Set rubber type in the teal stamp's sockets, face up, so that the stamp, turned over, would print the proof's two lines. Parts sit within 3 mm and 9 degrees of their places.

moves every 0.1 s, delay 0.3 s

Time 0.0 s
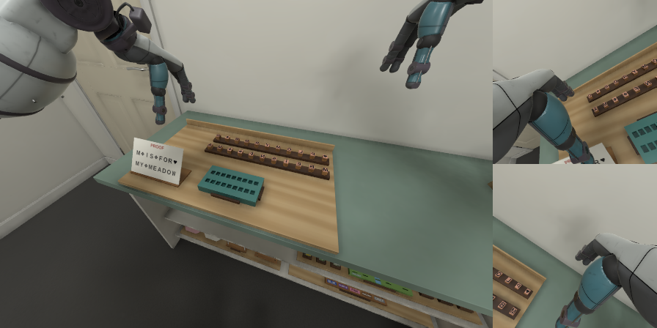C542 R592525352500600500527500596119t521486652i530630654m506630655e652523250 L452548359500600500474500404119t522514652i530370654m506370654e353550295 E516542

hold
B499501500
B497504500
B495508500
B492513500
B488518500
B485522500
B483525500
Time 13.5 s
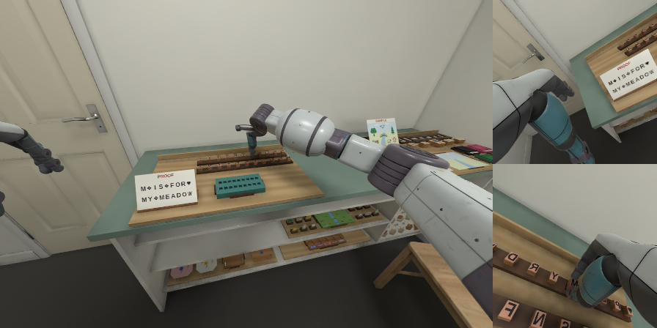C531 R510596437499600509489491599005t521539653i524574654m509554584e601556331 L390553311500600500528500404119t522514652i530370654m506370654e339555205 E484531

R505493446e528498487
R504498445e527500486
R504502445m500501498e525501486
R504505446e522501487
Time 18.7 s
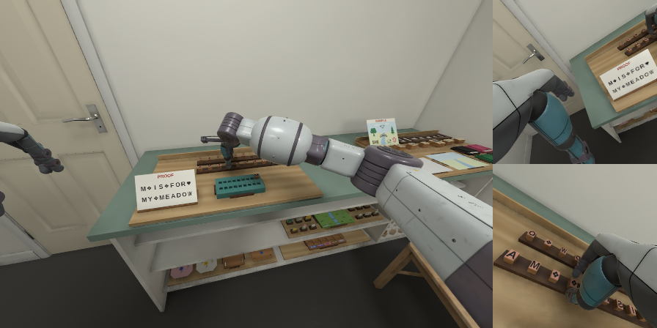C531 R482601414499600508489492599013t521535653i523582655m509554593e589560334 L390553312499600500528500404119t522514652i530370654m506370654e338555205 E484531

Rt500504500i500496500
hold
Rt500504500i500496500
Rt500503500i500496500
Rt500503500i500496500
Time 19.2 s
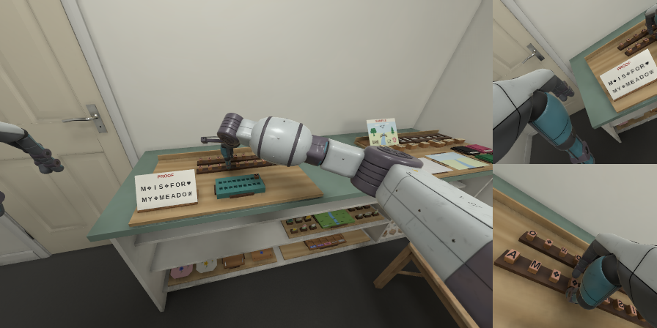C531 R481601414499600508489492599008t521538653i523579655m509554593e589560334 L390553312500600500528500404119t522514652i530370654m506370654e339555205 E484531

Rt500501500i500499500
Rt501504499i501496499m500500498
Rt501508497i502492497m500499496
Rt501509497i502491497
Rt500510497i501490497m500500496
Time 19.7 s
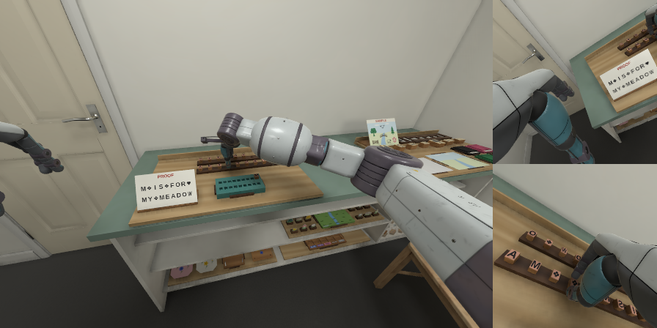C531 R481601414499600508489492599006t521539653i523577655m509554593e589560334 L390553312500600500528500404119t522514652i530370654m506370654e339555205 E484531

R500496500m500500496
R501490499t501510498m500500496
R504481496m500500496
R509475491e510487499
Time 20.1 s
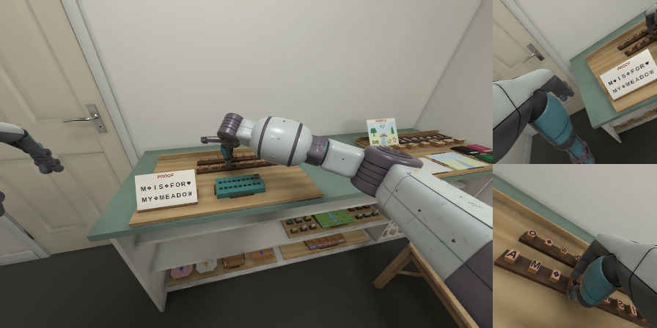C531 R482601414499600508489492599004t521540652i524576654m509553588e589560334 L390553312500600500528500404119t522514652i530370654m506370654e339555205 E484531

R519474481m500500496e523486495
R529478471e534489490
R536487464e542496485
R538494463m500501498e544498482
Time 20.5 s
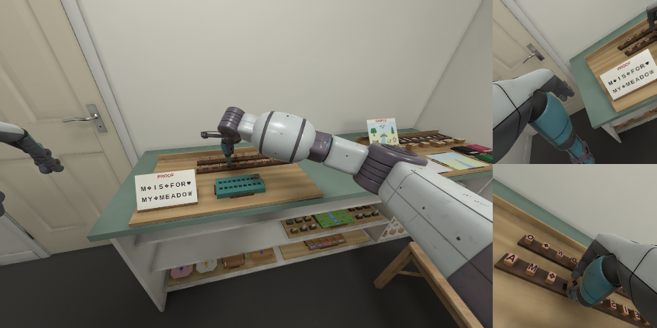C531 R484593411499600509489491599004t521540653i524576654m509554583e594556333 L390553312500600500528500404119t522514652i530370654m506370654e339555205 E484531

R537503463e544501480
R534507465
R527512472m500502499
R519513481
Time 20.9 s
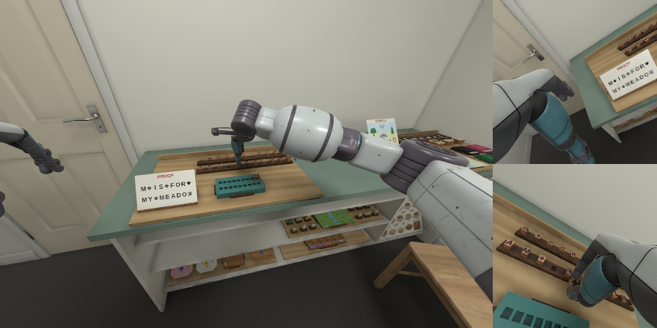C531 R498588397499600510489490599004t521540653i524576654m509554580e612555326 L390553312500600500528500404119t522514652i530370654m506370654e338555205 E484531

R509513490
R503510497
hold
hold
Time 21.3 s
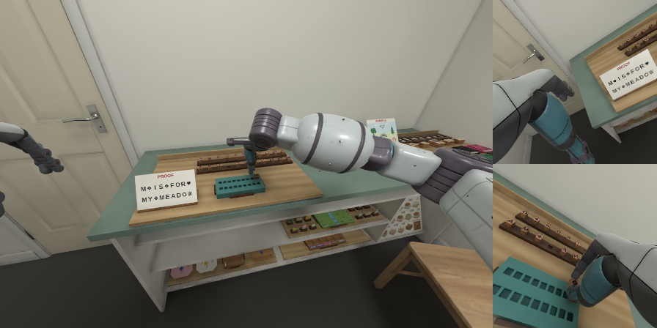C531 R508592387499600509489491599005t521541653i524576654m509556579e620557321 L390553312500600500528500404119t522514652i530370654m506370654e338555205 E484531

R500500500
hold
hold
R500503500
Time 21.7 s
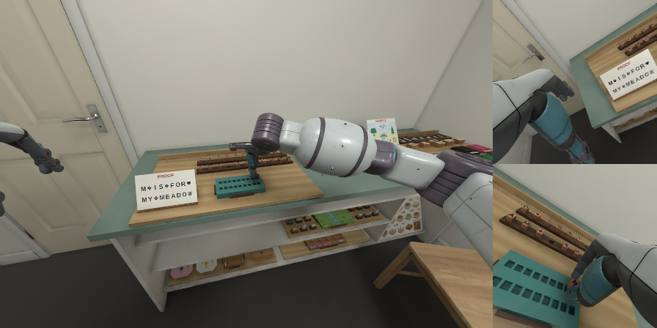C531 R509594386499600509489491599005t521541653i524576654m509556579e621558321 L390553312500600500528500404119t522514652i530370654m506370654e338555205 E484531

R500506499
R501507499
R501506500
R500505500
R499505500
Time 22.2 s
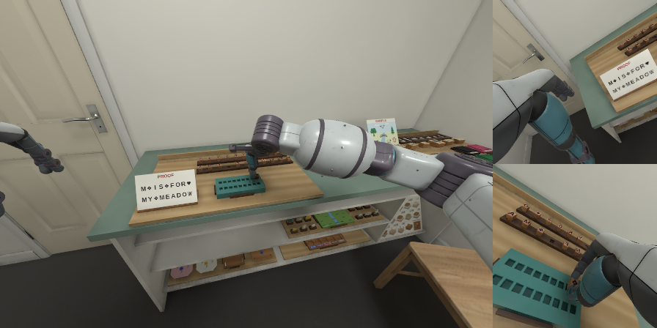C531 R509596386499600508489491599005t521541653i524576654m509556579e621559320 L390553312500600500528500404119t522514652i530370654m506370654e339555205 E484531

R500505500
hold
hold
hold
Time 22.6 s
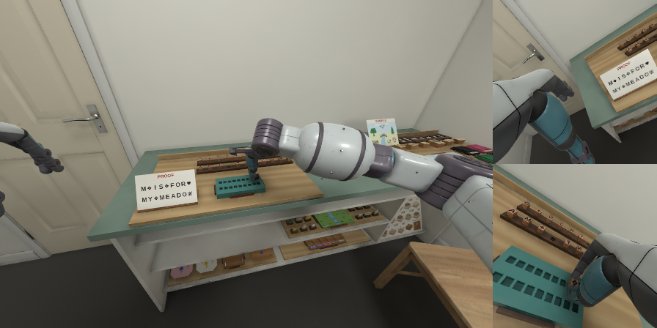C531 R509598386499600508489492599005t522541653i524576654m509556579e621560320 L390553312500600500528500404119t522514652i530370654m506370654e339555205 E484531

hold
Rt501507498i501493498
R500501500t500502499i500498499
Rt500499500i500501500
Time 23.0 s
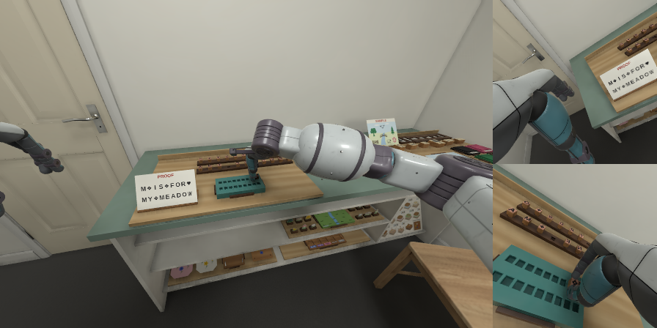C531 R509598386499600508489491599005t522541653i524576654m509556579e622560320 L390553312500600500528500404119t522514652i530370654m506370654e339555205 E484531

hold
Rt500499500i500501500
R500499500t500499500i500501500
R500498500t500497500i499503500
R500495500e500494501
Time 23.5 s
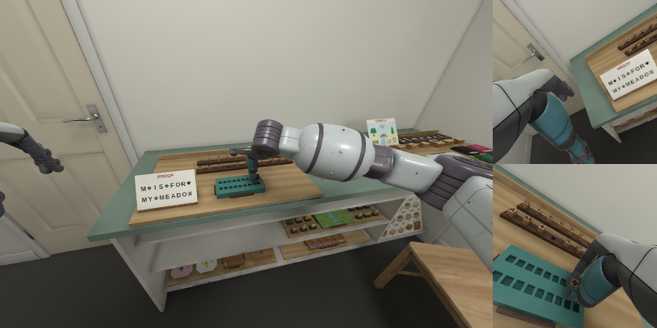C531 R509599386499600508489491599008t521539653i524578655m509556579e622560320 L390553312500600500528500404119t522514652i530370654m506370654e339555205 E484531

R500491500t500497500m500500502
R501486502i500501500m500499507
R505485511i500501500m500500507
R509486522t500499500m500499508
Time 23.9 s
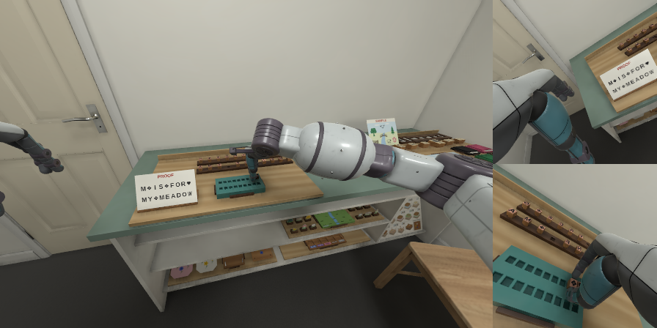C531 R509596386499600509489491599012t521536653i523581655m509556579e622558320 L390553311500600500528500404119t522514652i530370654m506370654e339555205 E484531

R514490534m500501505
R518495542m500500503e501495500
R520498546m500500503e501495500
R520500546
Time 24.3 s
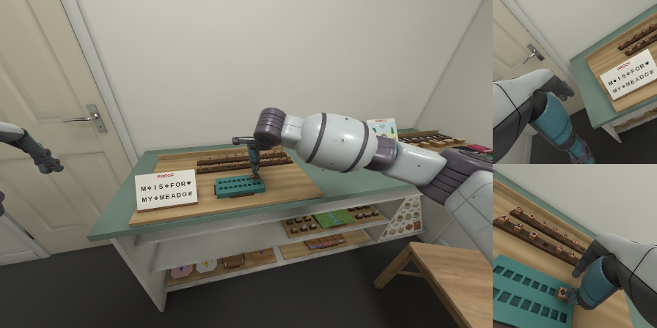C531 R511591392499600508489492599013t521535653i523582655m509555587e622556321 L390553312500600500528500404119t522514652i530370654m506370654e339555205 E484531

R520504544
R518507541m499500502
R514510533
R509512523m500499502
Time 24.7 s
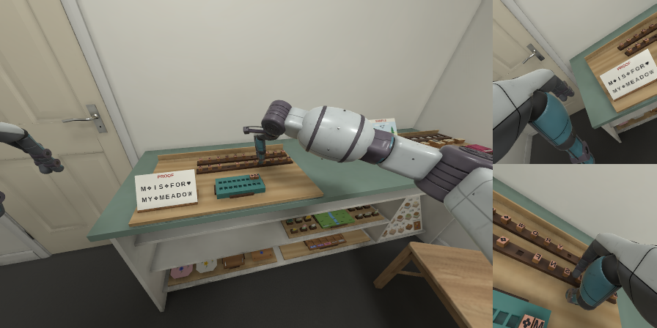C531 R520591413499600508489492599013t521535653i523582655m509555591e620555322 L390553312499600500528500404119t522514652i530370654m506370654e339555205 E484531

R505515511
R502516504e501504499
R500516500e502503498
R500514500
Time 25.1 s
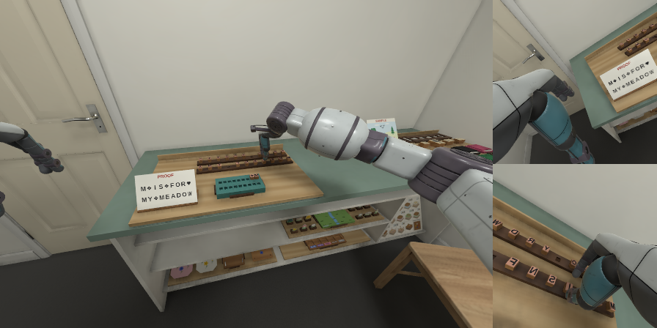C531 R525596423499600508489492599013t521535653i523582655m509554593e619557322 L390553312499600500528500404119t522514652i530370654m506370654e339555205 E484531

R500510499
hold
hold
hold
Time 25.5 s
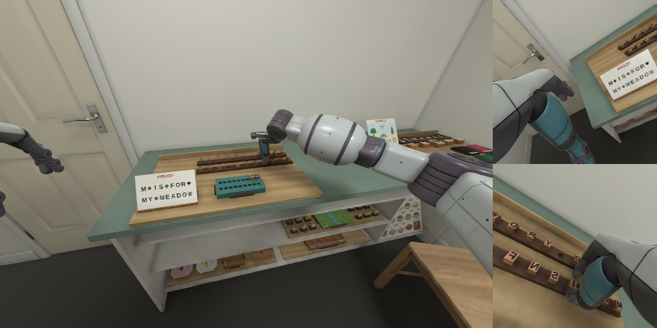C531 R525601423499600508489492599013t521535653i523582655m509554593e619559322 L390553312500600500528500404119t522514652i530370654m506370654e338555205 E484531

hold
Rt500501500i500499500
Rt500504500i500496500
hold
Rt500504500i500495500
Rt500504500i500495500
hold
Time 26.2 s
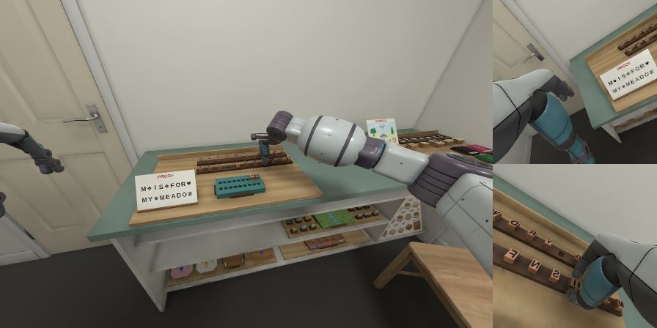C531 R525602423499600509489491599011t521536653i523581655m509554593e619559322 L390553312500600500528500404119t522514652i530370654m506370654e339555205 E484531

Rt500501499i500498499m500500499
Rt501505498i501494498m500500497
Rt501509497i501491497m500499496
Rm500499496
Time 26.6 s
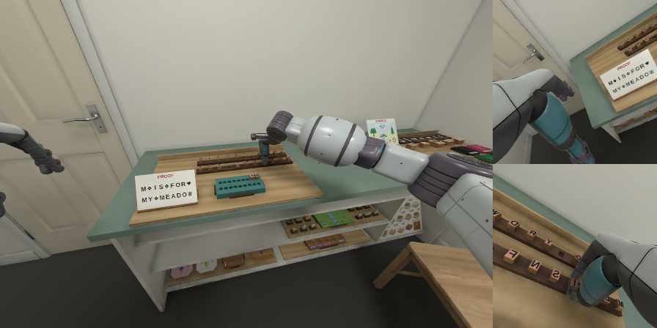C531 R525602423499600509489491599006t521539653i523576655m509554593e619559322 L390553312500600500528500404119t522514652i530370654m506370654e339555205 E484531

R500499500t501509498i501491497m500500496
R500495500m500500496
R499490500m500500496
R498483496m500500496
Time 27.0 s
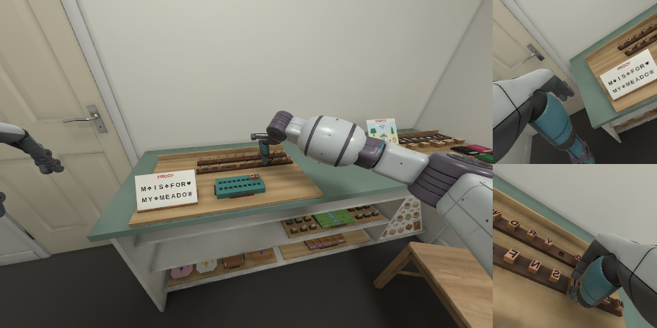C531 R525602423499600508489491599004t521540652i524575655m509554590e619559322 L390553312500600500528500404119t522514652i530370654m506370654e339555205 E484531

R495478491
R489476480m500500496
R483478470e501490501
R479485462m500501497e502492500
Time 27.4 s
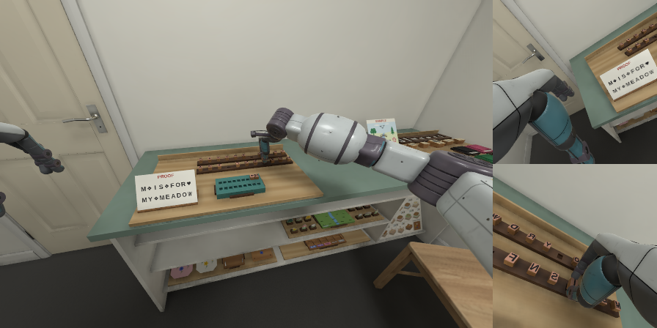C531 R524597422499600509489491599005t521539653i524575654m509554584e619557322 L390553312500600500528500404119t522514652i530370654m506370654e339555205 E484531

R478491459e501496500
R477497458e498501501
R477501458m500501498e496502502
R477505459e497501502
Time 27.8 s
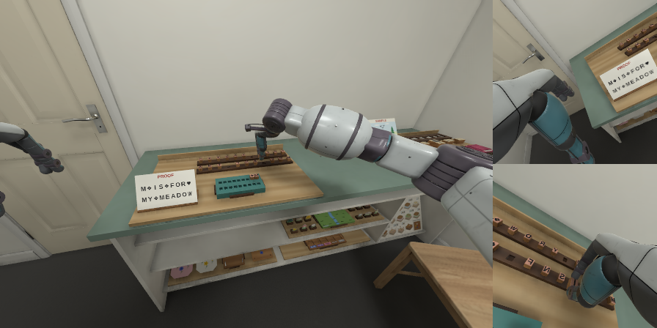C531 R517589409499600509489491599005t521540653i524575654m509554580e620554322 L390553312500600500528500404119t522514652i530370654m506370654e339555205 E484531

R479508463
R484511472
R490512481
R495511490
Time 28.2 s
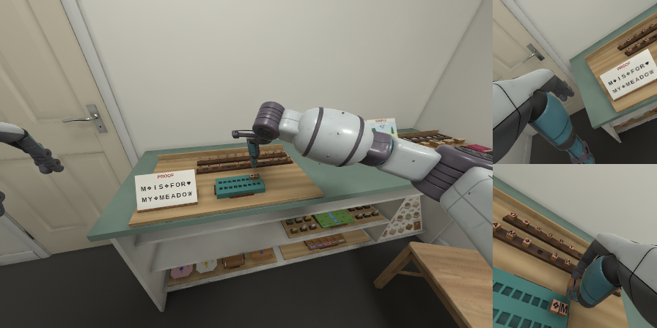C531 R508589392499600509489491599006t521540653i524575654m509556578e619555322 L390553312500600500528500404119t522514652i530370654m506370654e339555205 E484531

R498508497
R500505500
hold
R500500500
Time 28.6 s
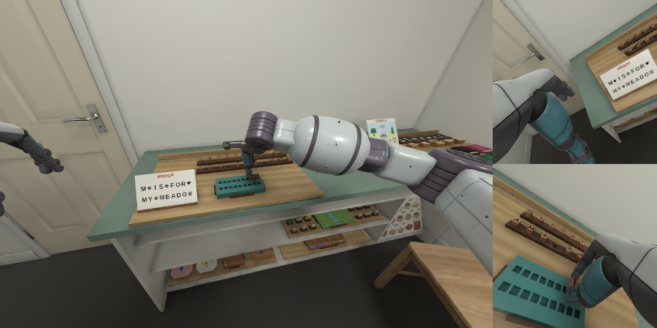C531 R504593385499600509489491599006t521540653i524575654m509556578e618557323 L390553312500600500528500404119t522514652i530370654m506370654e339555205 E484531

hold
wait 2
R500503500
R501505500
R501507500
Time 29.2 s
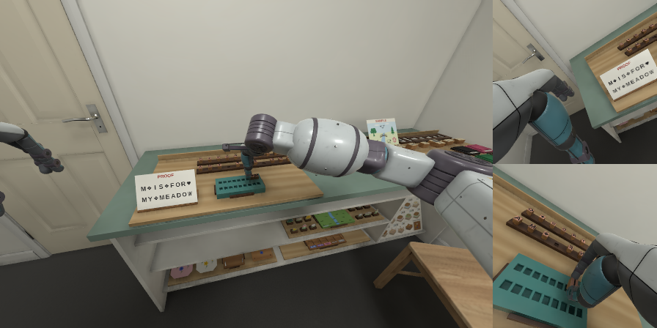C531 R504595385499600508489491599006t521540653i524575654m509556578e618558323 L390553312500600500528500404119t522514652i530370654m506370654e339555205 E484531

R500506500
R500506499
R500506499
hold
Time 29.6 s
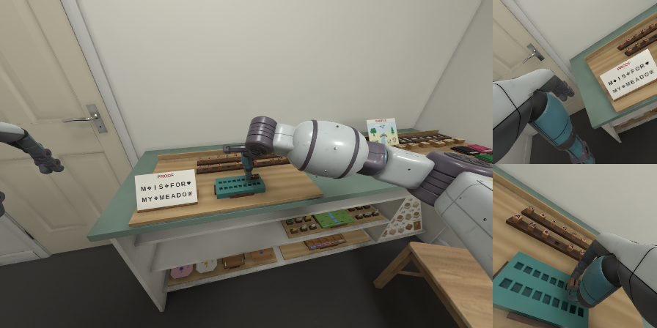C531 R504597385499600509489491599006t521540653i524575654m509556578e618559322 L390553312500600500528500404119t522514652i530370654m506370654e339555205 E484531

hold
hold
R500500500t501507498i501494498
R500501500t500502500i500498500
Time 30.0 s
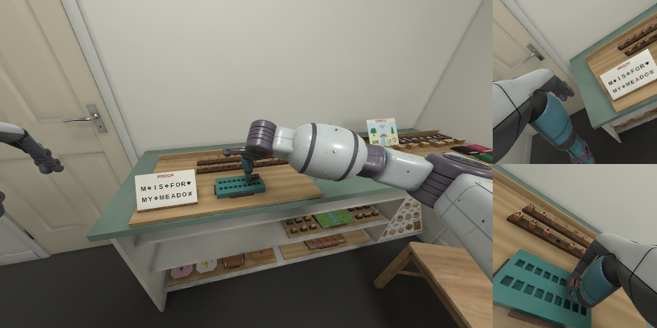C531 R504598385499600508489491599005t521540653i524575654m509556578e618560322 L390553312500600500528500404119t522514652i530370654m506370654e339555205 E484531

Rt500499500i500501500
hold
Rt500499500
R500499500t500499500i500501500
R500498500t500497500i499503500
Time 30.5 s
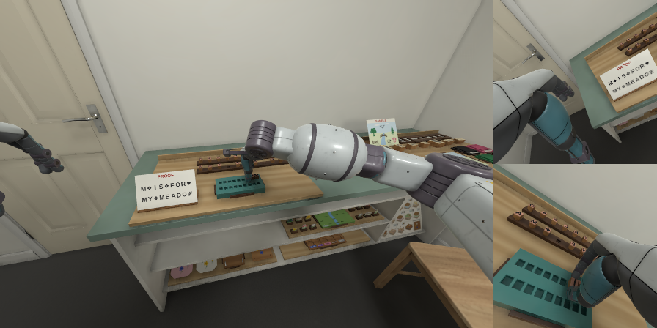C531 R504599385499600508489491599007t521539653i524577655m509556578e618560322 L390553312500600500528500404119t522514652i530370654m506370654e339555205 E484531

R500496500
R500491500m500499503
R501486502i500502500m500499507
R503484510m500500507e499489502
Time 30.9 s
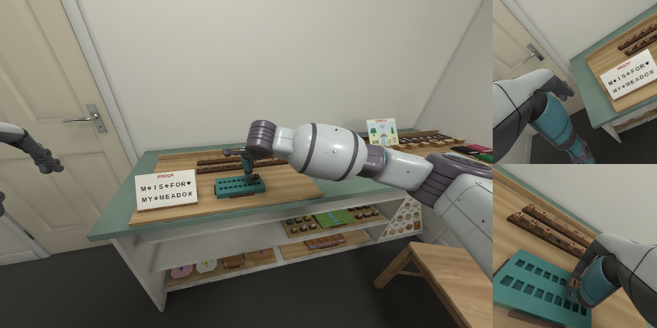C531 R504598385499600508489491599009t521537653i523578655m509556578e618560322 L390553312500600500528500404119t522514652i530370654m506370654e339555205 E484531

R505486521m500500505
R509490533t501499500i500501500
R511495541m500500503
R512498545t500499500
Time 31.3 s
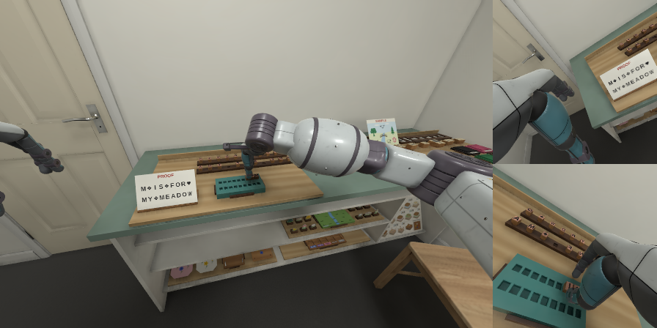C531 R505594387499600508489491599012t521535653i523581655m509555584e618557323 L390553312500600500528500404119t522514652i530370654m506370654e339555205 E484531

R512500545m500500503e493498504
R512503543m499500503e493498504
R511506539e493500504
R508510531m500500503e494503503
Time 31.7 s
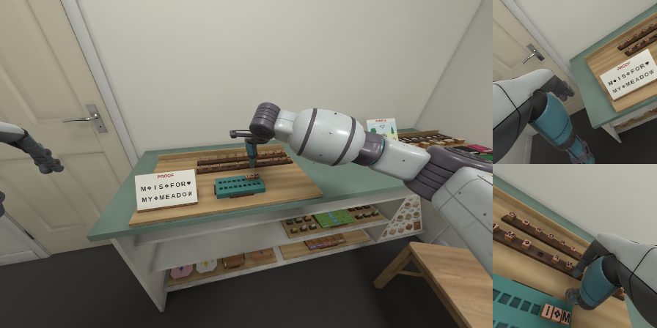C531 R509591404499600508489492599014t522534653i523582655m509555588e615556324 L390553312499600500528500404119t522514652i530370654m506370654e338555205 E484531

R505512521
R502514511m500500502
R501516504
R500516500
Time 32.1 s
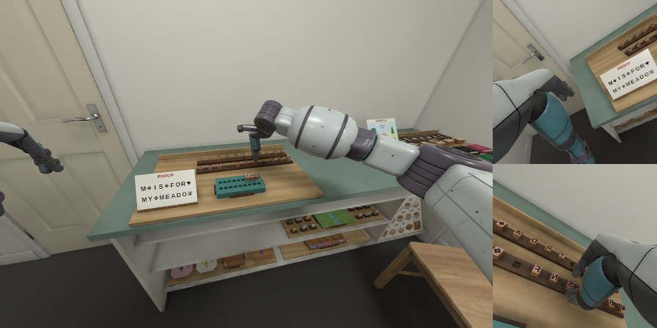C531 R513593418499600507489492599014t521534653i523582655m508555591e613556326 L390553311499600500528500404119t522514652i530370654m506370654e339555205 E484531

R500514499
R500508500
R500503500
hold
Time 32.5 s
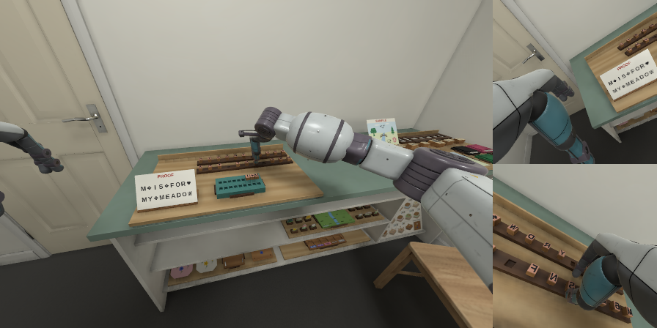C531 R514600421499600508489492599014t521534653i523582655m508554592e612559325 L390553311500600500528500404119t522514652i530370654m506370654e339555205 E484531

hold
Rt500502500i500498500
Rt500504500i500496500
hold
Rt500503500i500496500
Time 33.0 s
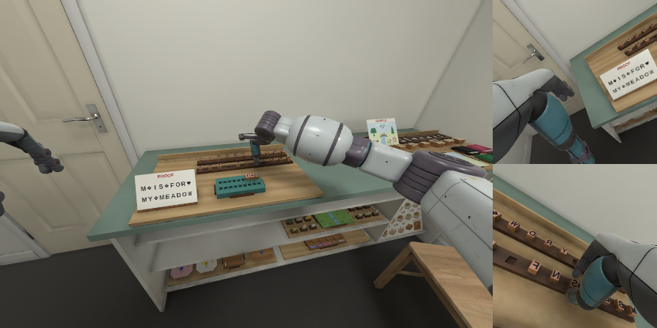C531 R514601421499600509489491599013t521535653i523582655m508554592e612560325 L390553311500600500528500404119t522514652i530370654m506370654e339555205 E484531

Rt500503500i501496500
Ri501496500
Rt500499500i500499500
Rt500503499i500496499m500500499
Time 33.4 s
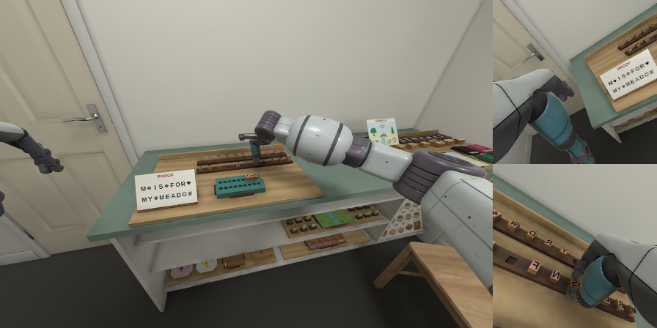C531 R514601421499600508489491599007t522538653i524577655m508555593e612560325 L390553311500600500528500404119t522514652i530370654m506370654e339555205 E484531

Rt501507498i501493498m500499496
Rt501510497i501491497
R500498500m500500496
R500494500t501510498i501491498m500500496
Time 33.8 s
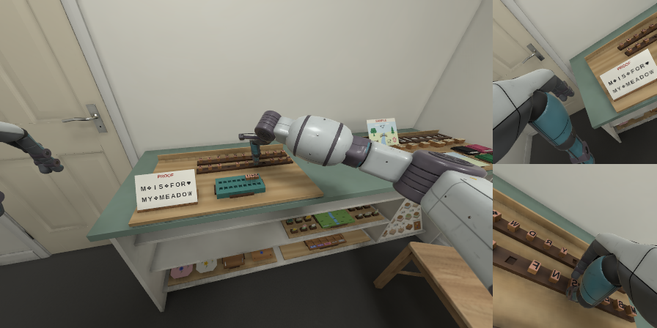C531 R514601421499600508489491599006t522538653i524576655m508555592e612560325 L390553311500600500528500404119t522514652i530370654m506370654e339555205 E484531

R499486497m500500496
R497477492m500500496e501488501
R493473481m500500496
R487475467
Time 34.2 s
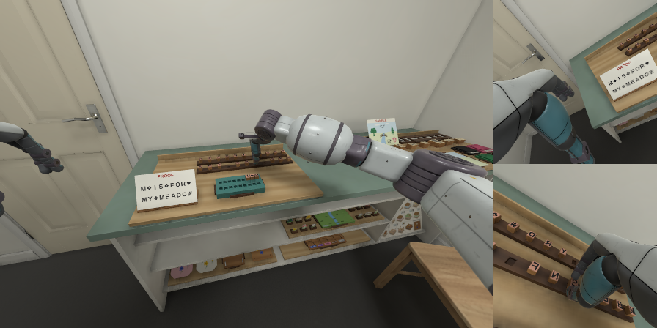C531 R514599421499600508489492599005t522540653i524575655m508554587e612559325 L390553311500600500528500404119t522514652i530370654m506370654e339555205 E484531

R482483456m500500496
R480490452e503496499
R480498451e500499500
R480504452m500502498e500502500
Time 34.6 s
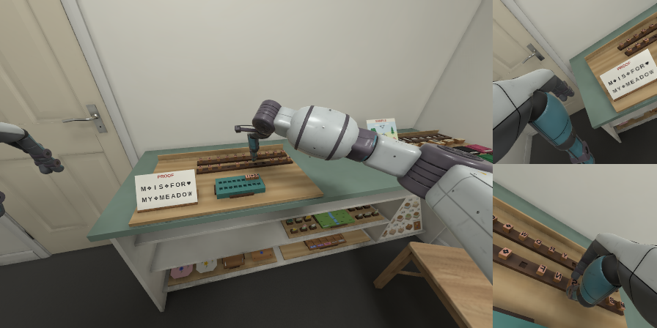C531 R509589409499600509489491599005t522540653i524575655m509554582e614555325 L390553312500600500528500404119t522514652i530370654m506370654e338555205 E484531

R483510458e497504501
R488513469
R492513481
R497511492
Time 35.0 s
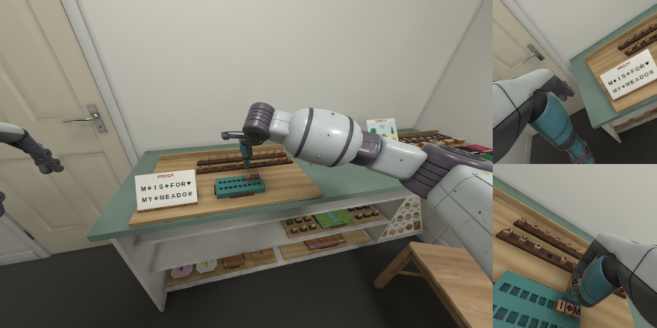C531 R501590389499600509489491599005t522540653i524575655m509556579e614556325 L390553312500600500528500404119t522514652i530370654m506370654e339555205 E484531

R499508498
hold
hold
hold
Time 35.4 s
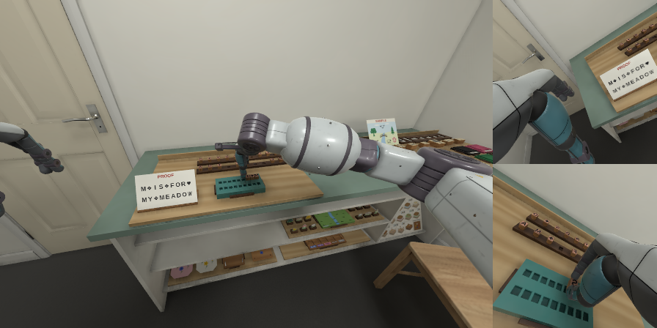C531 R499594384499600509489491599006t522540653i524575655m509556578e614558325 L390553312500600500528500404119t522514652i530370654m506370654e339555205 E484531

R500502500
R501505500
R501507500
R500506500
R500506500
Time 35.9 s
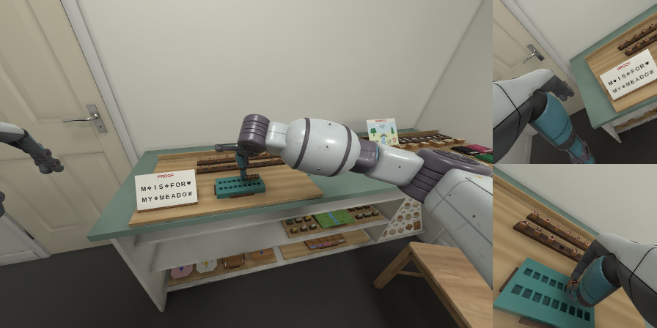C531 R499595384499600508489491599006t522540653i524575655m509556578e614559325 L390553312500600500528500404119t522514652i530370654m506370654e339555205 E484531

R500506500
hold
hold
hold
